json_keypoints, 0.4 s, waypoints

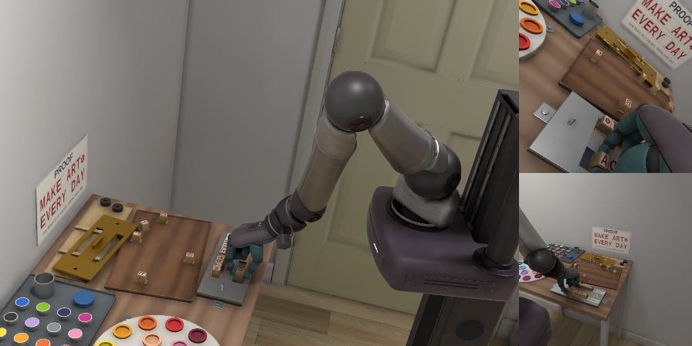R 414 -3 31, 1 -1 -100, 97 -22 1, 7, tips 15 30 125, 16 61 126, 6 44 64, -10 43 57, -21 41 52. Base. Camera 532 1216 1005, -9 -86 -51, -99 2 14
{"arm": {"points": [412.5, -1.8, 150.6, 400.6, 0.5, 30.4, 427.3, -5.6, 30.8], "thumb": [15.1, 30.5, 124.7], "index": [15.5, 61.5, 126.1], "middle": [6.4, 44.2, 64.5], "ring": [-9.6, 42.7, 57.1], "little": [-21.5, 40.9, 51.9]}, "base": [0.0, 0.0, 0.000]}

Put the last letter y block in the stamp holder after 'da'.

{"arm": {"points": [420.0, -6.5, 173.6, 406.1, -3.7, 53.4, 436.9, -10.7, 53.8], "thumb": [15.2, 29.1, 124.6], "index": [14.9, 65.6, 125.6], "middle": [6.4, 43.2, 71.9], "ring": [-9.6, 39.5, 62.4], "little": [-21.1, 39.3, 56.0]}, "base": [0.3, 0.2, 0.000]}
